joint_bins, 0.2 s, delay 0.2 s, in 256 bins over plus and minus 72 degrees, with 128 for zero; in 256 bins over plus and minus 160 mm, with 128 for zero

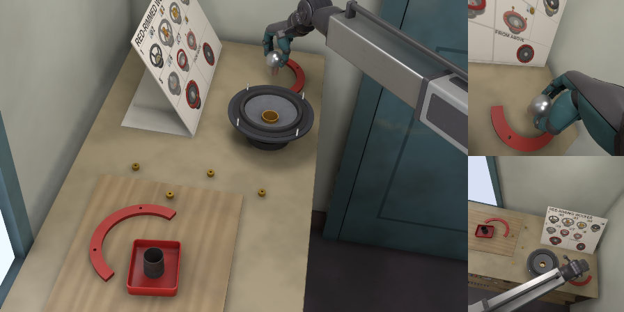R joints 39 84 293 2 -47 -5, 742 -541 95, -1 0 -100, 81 -59 0, 43, tips 15 17 122, 23 76 123, 6 75 123, -8 28 66, -17 30 58. Torso joints 703. Base. Camera 383 818 1059, 23 -68 -70, -92 -37 7

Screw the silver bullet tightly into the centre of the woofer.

129 132 122 143 121 103 75 129 132 126 128 127 128 128 125 128 128 129 128 128 128 128 128 128 128 128
